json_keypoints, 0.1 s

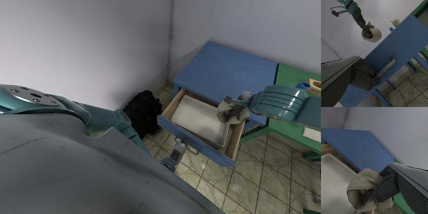R 530 -88 208, 0 0 -100, 100 0 0, 9, tips 18 25 126, 20 49 125, 4 49 125. L 332 19 24, 57 0 -82, -82 0 -57, 0, tips 16 -43 123, 21 -51 125, 5 -47 124. Base. Camera 160 39 606, 44 30 -85, 57 -82 0
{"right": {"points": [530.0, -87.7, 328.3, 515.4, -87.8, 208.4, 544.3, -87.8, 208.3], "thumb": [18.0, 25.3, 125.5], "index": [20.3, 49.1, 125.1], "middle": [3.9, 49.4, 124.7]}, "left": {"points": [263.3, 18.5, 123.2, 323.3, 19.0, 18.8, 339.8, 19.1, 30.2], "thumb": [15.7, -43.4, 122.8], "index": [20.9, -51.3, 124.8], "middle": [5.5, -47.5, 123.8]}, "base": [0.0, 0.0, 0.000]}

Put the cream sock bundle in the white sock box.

{"right": {"points": [529.7, -87.3, 327.9, 519.6, -87.4, 208.0, 539.6, -87.4, 207.9], "thumb": [16.1, 45.3, 120.3], "index": [19.6, 37.8, 120.5], "middle": [4.3, 46.3, 123.5]}, "left": {"points": [263.4, 16.5, 125.0, 323.6, 16.7, 20.8, 340.1, 16.8, 32.2], "thumb": [19.7, -67.4, 110.8], "index": [19.2, -35.4, 117.4], "middle": [5.1, -41.8, 120.2]}}
